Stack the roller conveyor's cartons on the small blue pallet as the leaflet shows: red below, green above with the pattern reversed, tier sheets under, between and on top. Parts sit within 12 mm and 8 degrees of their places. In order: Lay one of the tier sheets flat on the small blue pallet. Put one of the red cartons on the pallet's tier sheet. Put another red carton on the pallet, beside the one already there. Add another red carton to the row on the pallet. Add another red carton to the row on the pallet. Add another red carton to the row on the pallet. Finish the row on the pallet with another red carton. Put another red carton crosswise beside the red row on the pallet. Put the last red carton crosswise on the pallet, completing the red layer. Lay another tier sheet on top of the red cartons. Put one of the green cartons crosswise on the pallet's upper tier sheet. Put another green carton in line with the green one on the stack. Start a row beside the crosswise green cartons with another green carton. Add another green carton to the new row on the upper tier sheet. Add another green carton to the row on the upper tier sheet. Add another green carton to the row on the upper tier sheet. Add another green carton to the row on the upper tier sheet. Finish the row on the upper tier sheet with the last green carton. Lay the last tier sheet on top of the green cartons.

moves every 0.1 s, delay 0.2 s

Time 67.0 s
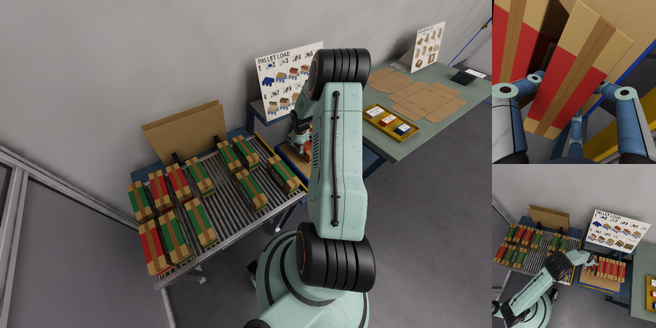C555 R576678404524596514417528451058t500445647i522518644m479518644e551549343 E469555

R498487498498500503500t500491499i518507501m481507501
R501485500497500505500t500494499m492502500
R504486502496500507500m496500500
R507488504495500508500t500497500i502500500
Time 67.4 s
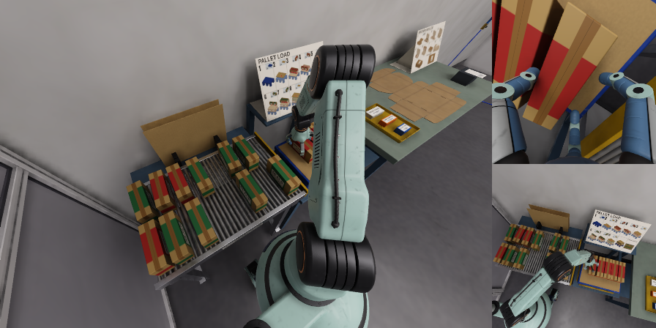C555 R576674403521597512417524450096t500435646i544527646m456527646e552547341 E469555

R507487505495500509500i502500500m498501500
R497487500497500506500t500505501
R484484494t500510501
R468476488499500501500t500512500
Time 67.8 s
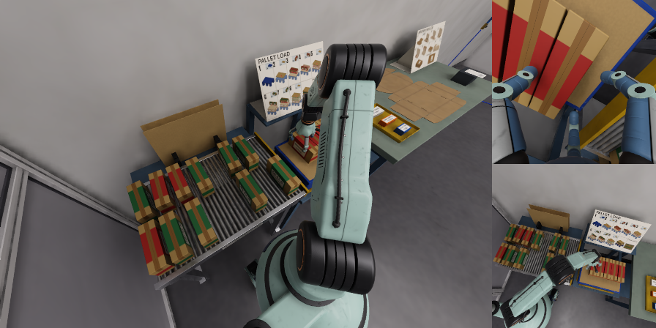C555 R577669405511599506415512449101t500432646i546527646m454527646e556546340 E469555

R456470483
R447476479499500501500
R442486477t500502500
R439494476499500502500
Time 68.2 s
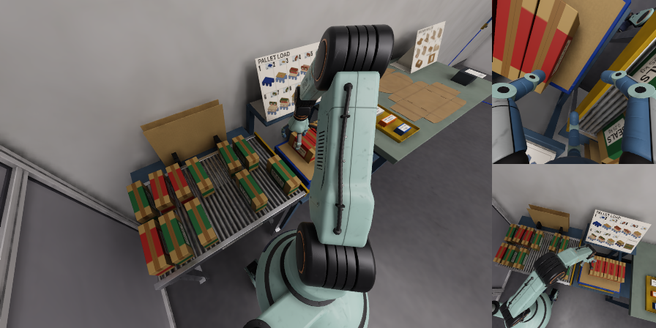C555 R562658399508600505414510449094t500444646i547527646m453528646e550537334 E469555

R438498476
R439500476499500502500
R438501476
R438501475498500502500
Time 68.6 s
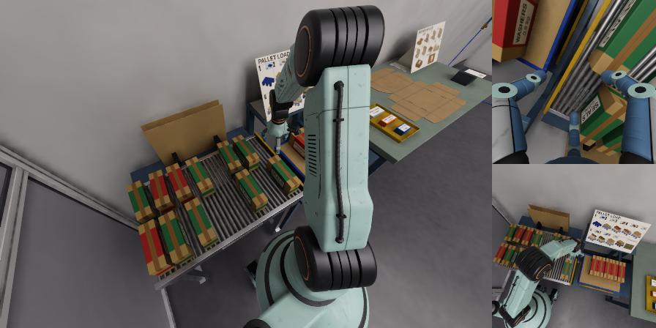C555 R536655388507600504414508449093t500445646i547527646m453528646e537530327 E469555

R438501475
R438501476499500502500
R438501476499500502500
R439501476
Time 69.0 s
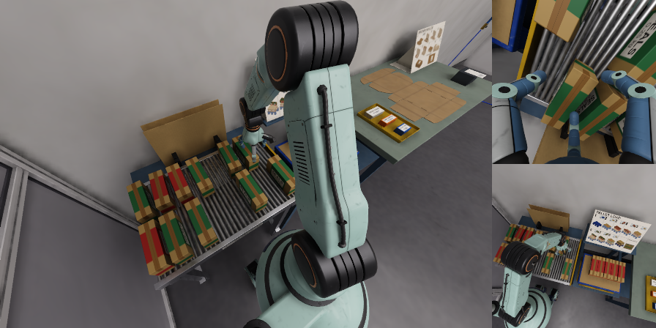C555 R509656378506600503414506449093t500445646i547527646m453528646e525528322 E469555

R438501476499500502500
R438501475
R439501476499500502500
R439501476499500502500
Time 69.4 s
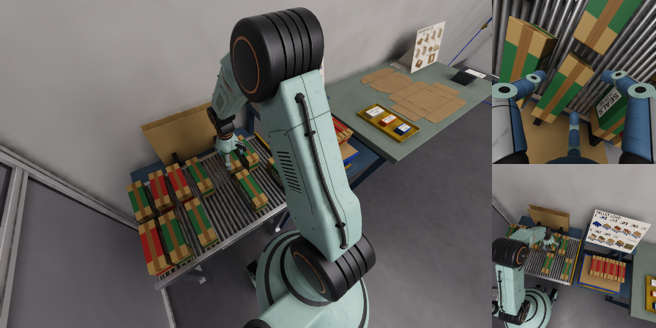C555 R482656367504600502414505449093t500445646i547527646m453528646e513529317 E469555

R439501476499500502500
R438500476499500502500
R439501476499500502500
R441501477499500502500
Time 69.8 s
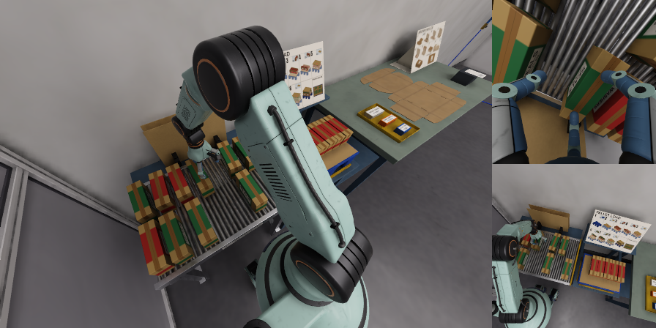C555 R455656356503600501414503449093t500445646i547527646m453528646e500533313 E469555

R443501478499500502500
R456500483499500502500
R471500489
R486500494
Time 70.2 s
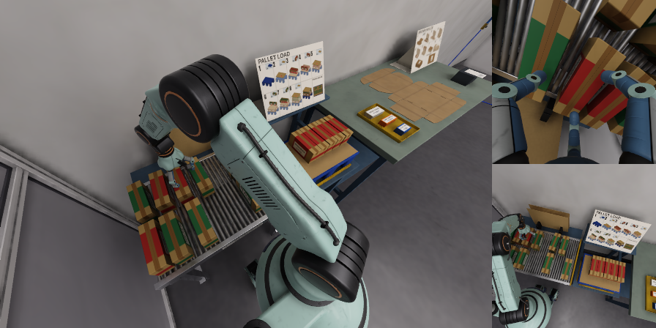C555 R430656347501600500414501449093t500445646i547527646m453528646e488540309 E469555

hold
hold
hold
R501509500
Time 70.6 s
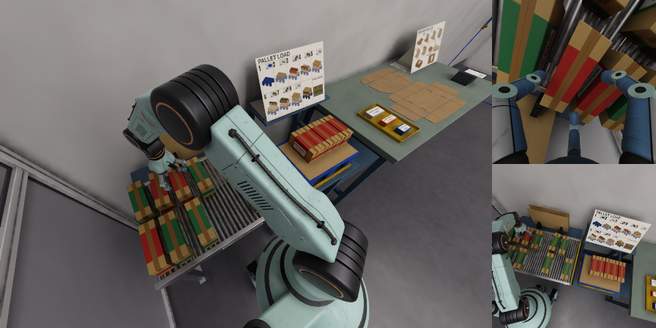C555 R424657344500600500414500449093t500445646i547527646m453528646e484543307 E469555

R501518500
R500524500
R500525500t500505500i494497500m506496500
R500524500t500512500i489494500m511493500
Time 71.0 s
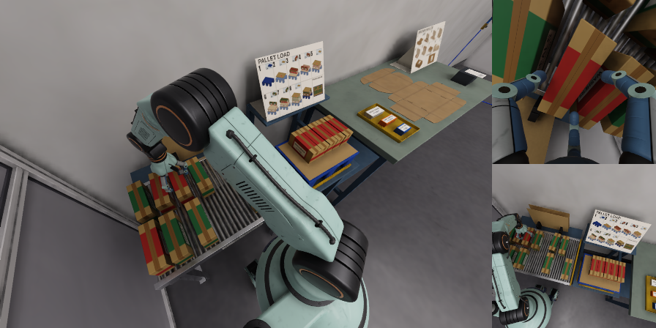C555 R425660344500600500414500449093t500445646i547527646m453528646e483544308 E469555

R500520500
R500512499t500504500i495497500m505497500
Rt500513498i485490497m516490497
R500502499500499500500t500525494i472482490m529481490
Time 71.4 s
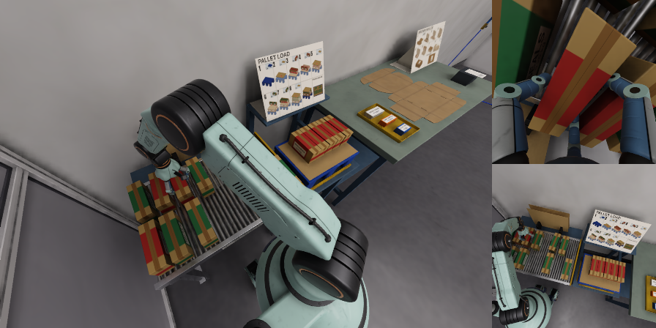C555 R425671344500600500414500449076t500453647i538523646m461524646e480550310 E469555

Rt500532490i466478484m536477484
Rt500533490i474478487m528478487
Rt500539486i480476488m522476487
Rt500537488i486475490m514475490
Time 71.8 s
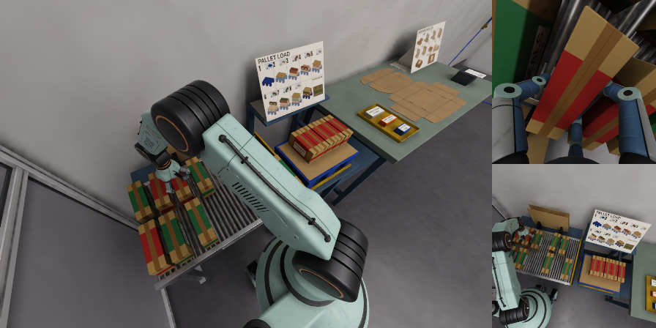C555 R425671344500600500414500449055t500454646i521521643m478521643e480550310 E469555

Ri487474490m514474490
hold
Ri488473490m512473490
R501499500i489472490m511473490
R501492500
R500482500i491472490m510472490
R499470501i491472491m509473491
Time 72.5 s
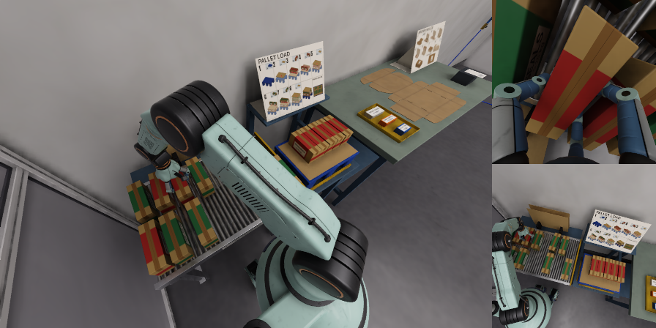C555 R425671344500600500414500449054t500453646i521520643m479520643e480550310 E469555

R501463500i492472491m507473491
R502458501
R505458502i494472491m505473492
R514460505
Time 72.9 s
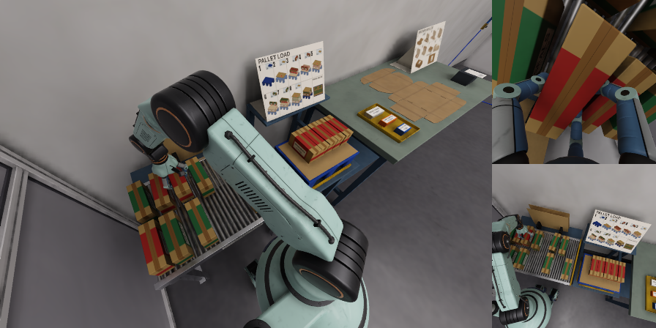C555 R425663344500600500414500449054t500452647i522519644m479519644e483544308 E469555

R526465509501500499500i495472491m504472492
R541475516501500498500
R553488520501500497500
R558496522501500497500i477481485m524482485
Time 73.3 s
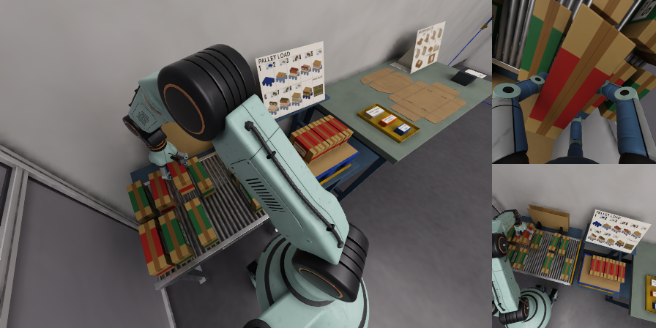C555 R431645347499600501414500449054t500451647i522518644m478518644e492534305 E469555

R560498522502500497500
R559498521502500496500
R559498521i483479487m517478487
R559499522501500497500i484480488m515480489
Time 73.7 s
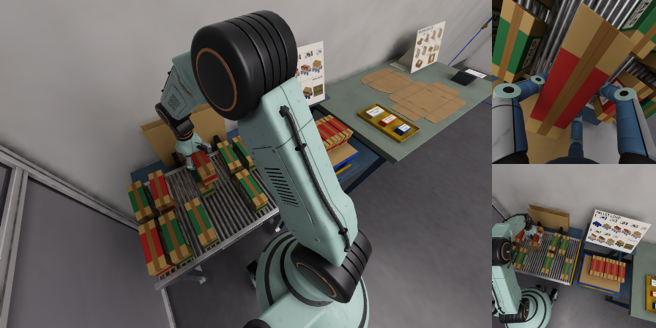C555 R452642354502600502414502449053t500451647i520519644m480519644e504527307 E469555

R559498522502500496500
R559498522502500496500
R559498522502500496500
R559499522502500497500
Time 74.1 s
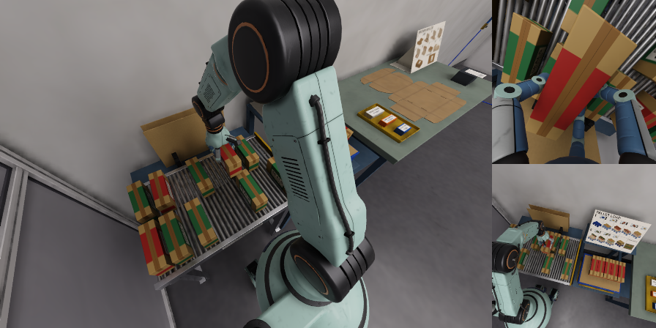C555 R481643365506600504414507449048t500453647i515520642m486520642e515523309 E469555

R560499522502500497500
R559498522502500496500
R559498522502500496500
R558498522502500497500
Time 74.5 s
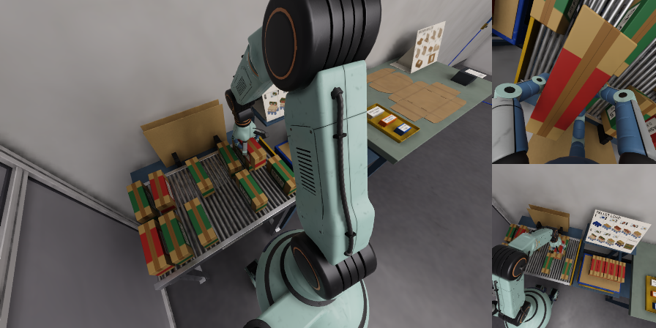C555 R507643375509599506415511449048t500453647i515520642m487520641e524521312 E469555

R559499522502500497500
R559501522502500496500
R557505521502500496500
R550515519502500496500
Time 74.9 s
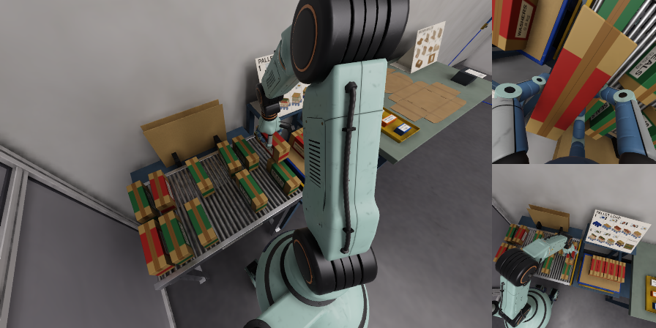C555 R533643384512599508415514449048t500453647i515520642m487521641e534522316 E469555

R540526516503500495500
R526532511503500495500t500537488i485478488m514478489
R515534506503500496500
R509535504503500496500
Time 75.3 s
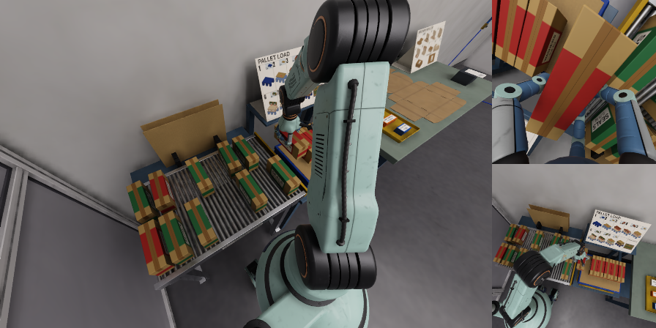C555 R555651392517598510416520449048t500453647i515520642m487521641e541528324 E469555

R506534503
R504528503502500498500
R503520502502500498500
R501509500501500498500
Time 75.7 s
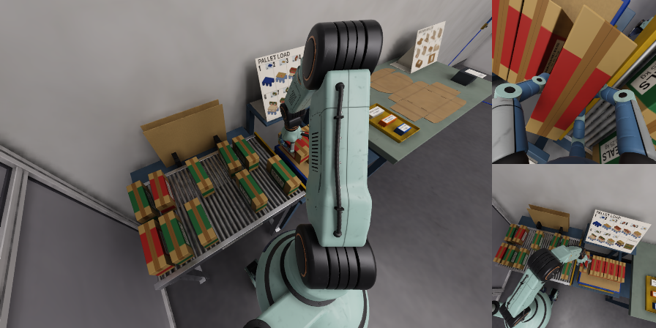C555 R560665394521597513417525450048t500453647i515520642m487520642e543537334 E469555

hold
R499497500
hold
R500499500501500499500
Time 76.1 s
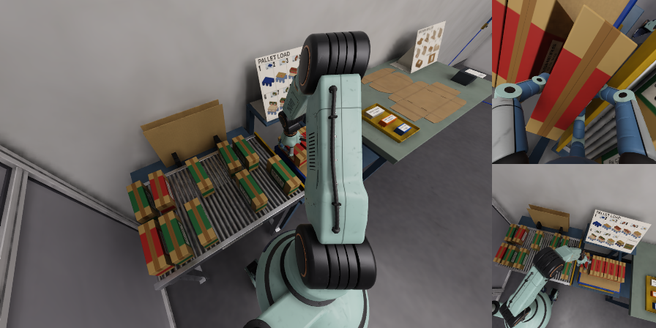C555 R561672395523596514418527450048t500453647i515520642m487520642e543540337 E469555

R503504502501500498500
R506510504501501497500
R505511504501501497500
R503509502
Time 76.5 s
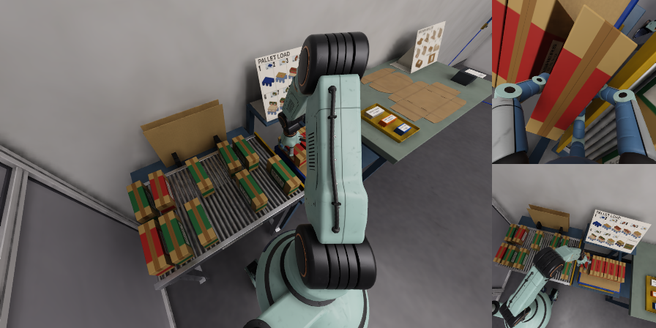C555 R562673395524596514418528450048t500453647i515520642m487521642e543541337 E469555

R501503501501500499500
hold
hold
R501502500t500529493i486487492m513486492
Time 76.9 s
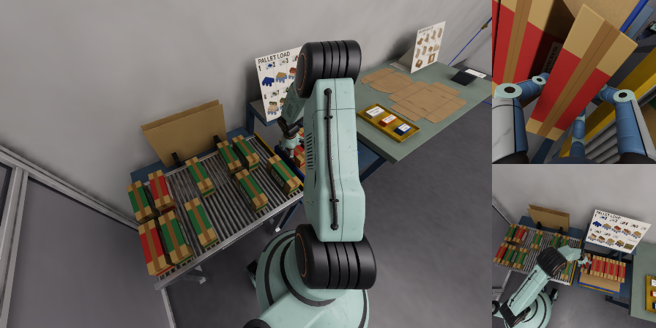C555 R564678397527595515418530451048t500453647i515520642m487520641e543545340 E469555

R501503500t500510499i496494498m504494498
Rt500499500i501500500m499500500
R500501499t500497500i505501501m496501501
R500499499t500496499i507502501m494502501
